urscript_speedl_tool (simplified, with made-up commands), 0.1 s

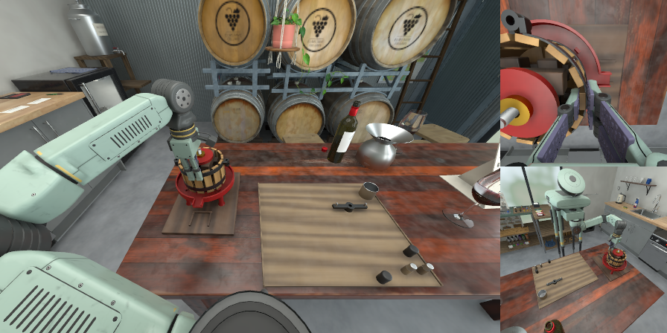R -177 370 402, 0 100 0, -2 0 -100, 9. Base. Head 0 40. Camera 553, 0 64 77, 100 0 0

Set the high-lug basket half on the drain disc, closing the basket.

speedl(in_tool([0.001, -0.001, 0.003, 0.00, 0.00, 0.00]), a=5)
rq_move(255)
set_base([0.000, 0.000, 0.00])
set_head([0.00, 0.00])
